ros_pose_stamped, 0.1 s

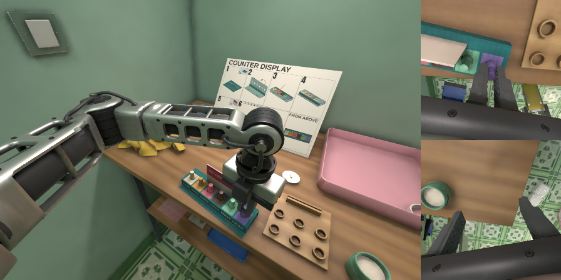R 309 -345 125, 0 1 -100, 10 -100 -1, 76. L 357 7 52, 0 0 -100, -42 -91 0, 10. Base. Camera 124 24 403, 78 22 -59, 27 -96 0
right_pose: {position: {x: 0.3089, y: -0.3454, z: 0.1253}, orientation: {x: -0.999, y: -0.049, z: 0.001, w: 0.005}}
right_gripper: {position: 0.0757}
left_pose: {position: {x: 0.3566, y: 0.0069, z: 0.0520}, orientation: {x: 0.977, y: -0.215, z: -0.002, w: 0.000}}
left_gripper: {position: 0.0100}
base: {forward: 0.0000, left: 0.0000, turn_left: 0.000}

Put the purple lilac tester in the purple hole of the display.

right_pose: {position: {x: 0.3087, y: -0.3456, z: 0.1253}, orientation: {x: -0.999, y: -0.050, z: 0.001, w: 0.005}}
left_pose: {position: {x: 0.3566, y: 0.0069, z: 0.0460}, orientation: {x: 0.977, y: -0.215, z: -0.002, w: 0.000}}
left_gripper: {position: 0.0000}
